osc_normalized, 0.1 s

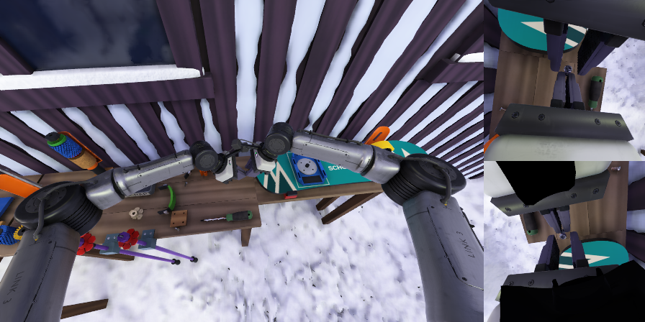R 537 -75 159, -1 42 -91, 100 0 -1, 22. L 537 -34 135, 0 -64 -77, -100 0 0, 3. Base. Head -6 55. Camera 232 -8 660, 57 -6 -82, -11 -99 0

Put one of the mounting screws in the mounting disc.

[-0.002, 0.006, -0.008, 0.000, 0.000, 0.000, 0.53, 0.000, 0.000, 0.000, 0.000, 0.000, 0.000, 1.00, 0.000, 0.000, 0.000, 0.000, 0.000]
